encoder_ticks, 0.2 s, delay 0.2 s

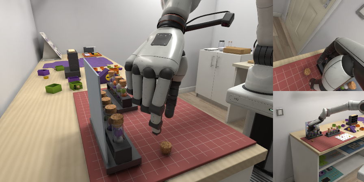R joints 2 28 82 17 44 -57, 776 62 92, 2 0 -100, 90 45 2, 34, tips 21 28 176, 21 105 178, 9 62 105, -14 57 94, -30 56 85. Torso joints 427. Camera 1007 302 277, -52 -78 -35, -83 56 -2
2068,2371,2985,2236,2549,1397,34,21,28,176,21,105,178,9,62,105,-14,57,94,-30,56,85,427

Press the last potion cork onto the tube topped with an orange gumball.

2054,2390,3010,2280,2493,1388,34,21,28,176,21,104,178,9,62,105,-14,57,94,-30,56,84,427
